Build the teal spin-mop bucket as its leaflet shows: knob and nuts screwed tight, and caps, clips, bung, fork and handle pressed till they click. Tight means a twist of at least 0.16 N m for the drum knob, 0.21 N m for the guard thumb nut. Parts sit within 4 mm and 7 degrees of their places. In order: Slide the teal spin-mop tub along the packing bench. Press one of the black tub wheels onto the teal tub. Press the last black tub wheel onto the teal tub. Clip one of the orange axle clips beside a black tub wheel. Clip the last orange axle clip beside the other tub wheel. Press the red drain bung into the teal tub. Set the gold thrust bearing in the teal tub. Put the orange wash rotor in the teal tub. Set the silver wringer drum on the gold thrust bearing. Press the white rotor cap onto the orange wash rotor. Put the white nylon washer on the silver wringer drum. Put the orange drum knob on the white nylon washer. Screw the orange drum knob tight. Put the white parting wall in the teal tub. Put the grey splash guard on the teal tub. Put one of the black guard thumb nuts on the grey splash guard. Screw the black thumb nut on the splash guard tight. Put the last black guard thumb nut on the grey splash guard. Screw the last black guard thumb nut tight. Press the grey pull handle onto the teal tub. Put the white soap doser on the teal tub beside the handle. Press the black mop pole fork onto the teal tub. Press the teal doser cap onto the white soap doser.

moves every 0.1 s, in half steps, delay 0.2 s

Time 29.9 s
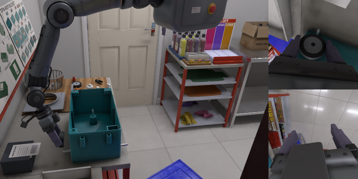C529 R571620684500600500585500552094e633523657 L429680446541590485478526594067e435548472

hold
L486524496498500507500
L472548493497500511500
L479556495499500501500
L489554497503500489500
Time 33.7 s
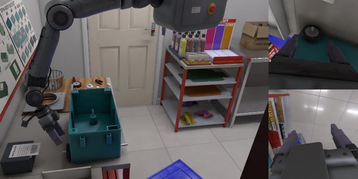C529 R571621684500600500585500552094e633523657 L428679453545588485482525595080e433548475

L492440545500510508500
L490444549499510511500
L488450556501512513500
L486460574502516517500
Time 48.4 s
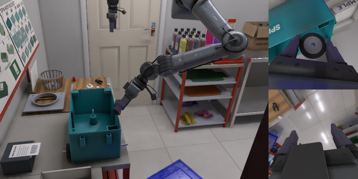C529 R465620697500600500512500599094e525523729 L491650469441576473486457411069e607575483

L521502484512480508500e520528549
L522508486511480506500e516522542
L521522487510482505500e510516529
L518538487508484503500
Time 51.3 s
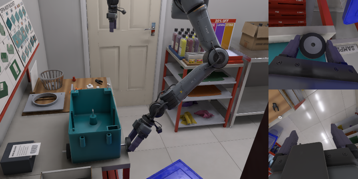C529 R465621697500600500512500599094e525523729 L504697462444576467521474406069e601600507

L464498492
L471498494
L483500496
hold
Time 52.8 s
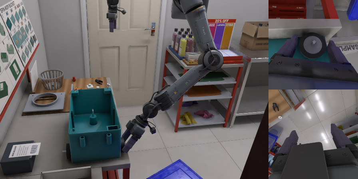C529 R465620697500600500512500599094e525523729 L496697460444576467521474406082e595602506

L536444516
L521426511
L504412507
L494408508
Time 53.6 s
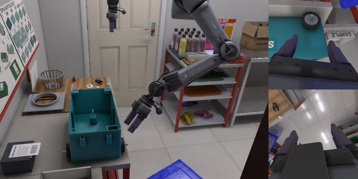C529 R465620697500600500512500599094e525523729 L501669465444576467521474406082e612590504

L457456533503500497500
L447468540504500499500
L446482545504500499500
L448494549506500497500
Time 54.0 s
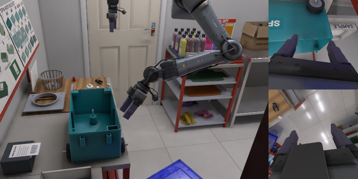C529 R465621697500600500512500599094e525523729 L495655470445577468521476405082e611590502

L440498559506500497500
L433498566506498497500
L431498570507498496500
L437496567507500496500
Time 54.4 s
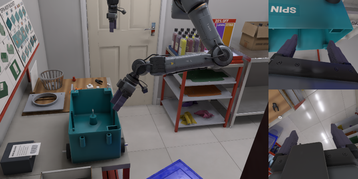C529 R465621697500600500512500599094e525523729 L483653481446579471521479404082e601597502

L453496558506500497500
L472498544504500499500
L487500525
hold
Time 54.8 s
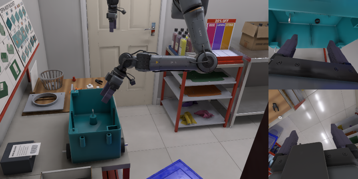C529 R465620697500600500512500599094e525523729 L469652496449582475521483404082e587604504

hold
hold
Le499496493
Le495484467
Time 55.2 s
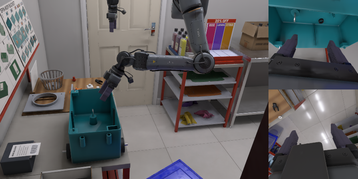C529 R465621697500600500512500599094e525523729 L468652499449582475521484404082e586605504

Le490472444
Le487466437
Le481462437
Le477460438
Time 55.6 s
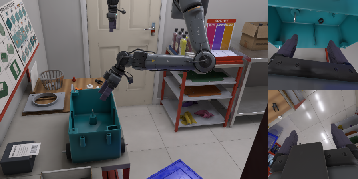C529 R465621697500600500512500599094e525523729 L468652499449582475521484404082e584601497

Le474458440
Le471456443
Le468452446
Le463450450
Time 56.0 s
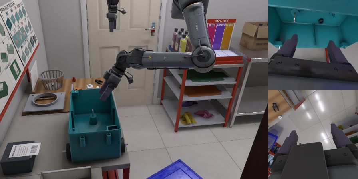C529 R465621697500600500512500599094e525523729 L468652499449582475521484404082e579592483

Le464452457
Le477472475
hold
hold
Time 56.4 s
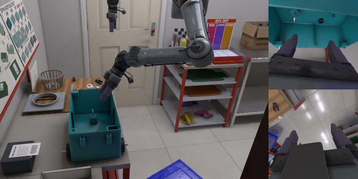C529 R465620697500600500512500599094e525523729 L468652499449582475521484404082e571581472

hold
hold
L487500525503500500460
L476500554506498497460
L473498581507498496460
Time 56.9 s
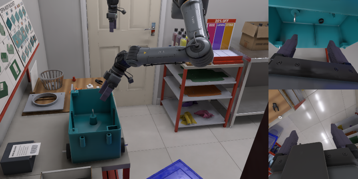C529 R465620697500600500512500599094e525523729 L468652499449582475521484403082e570580471

L476496596507500496460
L486496604509500498472
L497498607510498496500e474550561
L504498604509498495500
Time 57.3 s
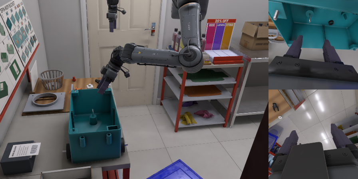C529 R465621697500600500512500599094e525523729 L463651515451585479521489403049e565593482

L506498599509500498500
L513512593507500499500
L519530582506498497500
L516556563506500497500
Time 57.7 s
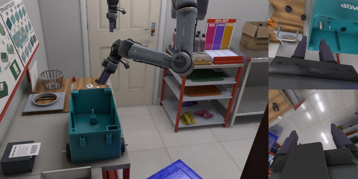C529 R465620697500600500512500599094e525523729 L463651539453587485522495403036e559603494

L513580545504500499500
L509592525
L506592516503500500500
L505574512
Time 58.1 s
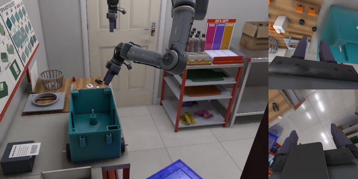C529 R465621697500600500512500599094e525523729 L467663553454588487523498403036e548599492

L504550507
L501526504
L501508501e494498500
Le497498497
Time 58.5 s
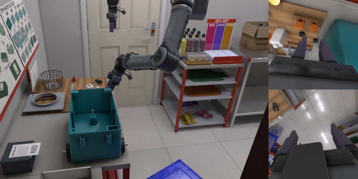C529 R465621697500600500512500599094e525523729 L468679556454588488523499403036e541598493

hold
L500502500
L500518500501500499500
L497536500
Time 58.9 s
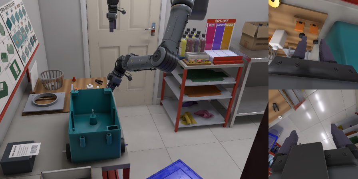C529 R465621697500600500512500599094e525523729 L468680556454588488523499403036e540598493

L499544501501498499500
L499546501501498499500
L500540500500498497500
L500530500500498497477
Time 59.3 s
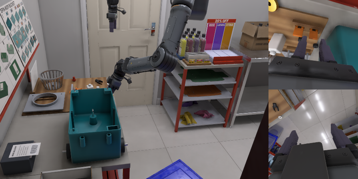C529 R465620697500600500512500599094e525523729 L467687556455589489524500403036e539600495

L499516501
L500506500
hold
hold
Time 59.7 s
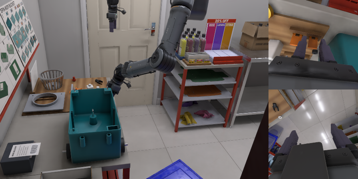C529 R465620697500600500512500599094e525523729 L467693556457589489525500403036e539602499

hold
hold
hold
hold
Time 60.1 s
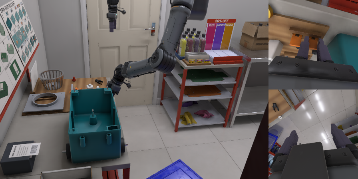C529 R465620697500600500512500599094e525523729 L467694556457589489525500403025e539602499

L500480500e498492489
L500458500
L502444496
L510436493
L519424488
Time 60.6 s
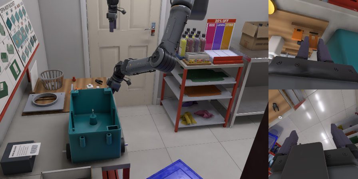C529 R465620697500600500512500599094e525523729 L467687556457589489525500403025e539600497

L525416483
L527416482
L526420484500500500500
L529422485
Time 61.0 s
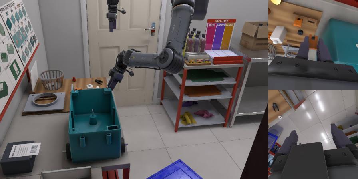C529 R465621697500600500512500599094e525523729 L472670553457589489524500403025e546598490

L534428478
L547452463
L561478451e554458452
L570500443e518412403
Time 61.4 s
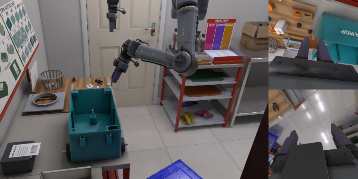C529 R465620697500600500512500599094e525523729 L479653549456589489524500403025e562600491

L573516440500502500500e492380386
L574524436e470366395
L571524429e465370419
L563524420e472386445
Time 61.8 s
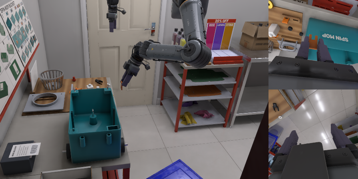C529 R465621697500600500512500599094e525523729 L495654536456589489524500403025e568583473

L556526415e477404462
L545528409500502503500
L536528406
L524528404
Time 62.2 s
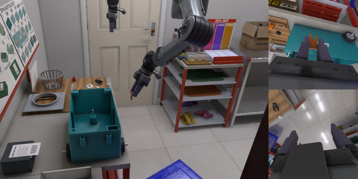C529 R465621697500600500512500599094e525523729 L508660518456589490523500403025e561557459

L510528403
L497526401
L487526402
L479526401500502500500
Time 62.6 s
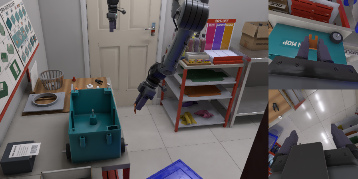C529 R465620697500600500512500599094e525523729 L512666496455589490523500403025e554543456

L473524404
L470522409
L469522418
L475524439
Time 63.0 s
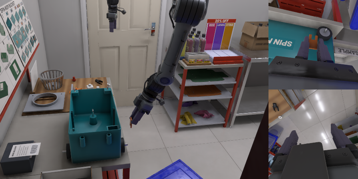C529 R465621697500600500512500599094e525523729 L506672474455589491522501402025e550538456

L486526464
L495518486
L499506496
hold
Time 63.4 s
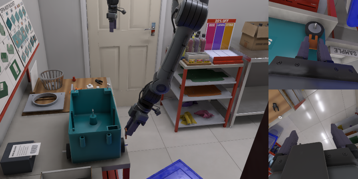C529 R465621697500600500512500599094e525523729 L502677462455589491522501402025e553542456

hold
L501510501499500501500
L500520500
L500520500
L497514500
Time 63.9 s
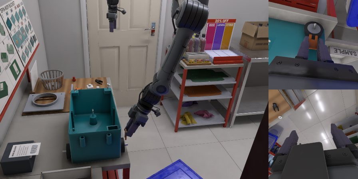C529 R465620697500600500512500599094e525523729 L502678462455589490522500402025e554544456

hold
hold
L501500499
hold
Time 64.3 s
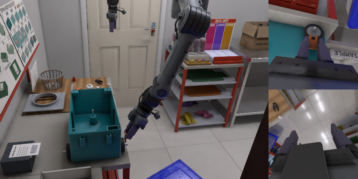C529 R465620697500600500512500599094e525523729 L501682462454588490522500402025e557548457

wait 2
L500502500
L500506500
L500510500
L500510500
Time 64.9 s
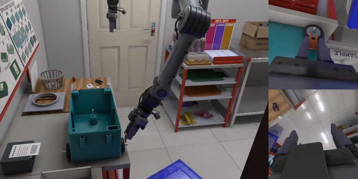C529 R465620697500600500512500599094e525523729 L502682462455588490522500402025e557549457

L500510500
L500510500
L500510500
L499510501
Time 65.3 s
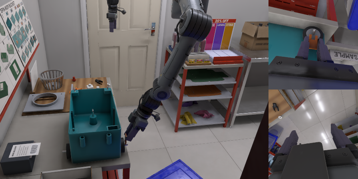C529 R465620697500600500512500599094e525523729 L502684462455588490522500402025e558551458

L500510500
L500510500
L500512500
L500510500
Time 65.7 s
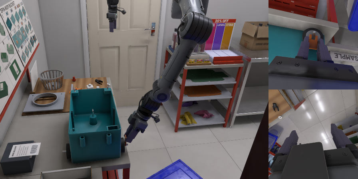C529 R465620697500600500512500599094e525523729 L502687462454588490522500402025e559554458

L500510500
L500510500
L501510501
L500510500
